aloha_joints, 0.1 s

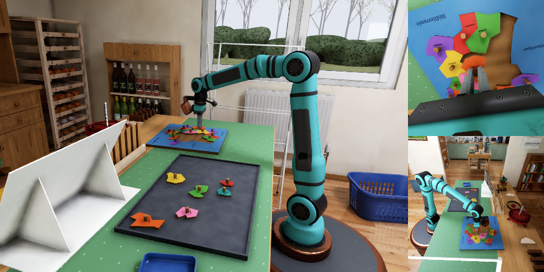R joints 31 7 103 0 70 -29, 619 -339 76, 0 0 -100, 3 100 0, 10. Camera 349 1089 527, 16 -93 -33, -98 -18 4
[0.545, 0.123, 1.791, 0.001, 1.222, -0.513, 0.09]

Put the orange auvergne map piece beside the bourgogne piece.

[0.559, 0.139, 1.789, 0.002, 1.210, -0.526, 0.00]
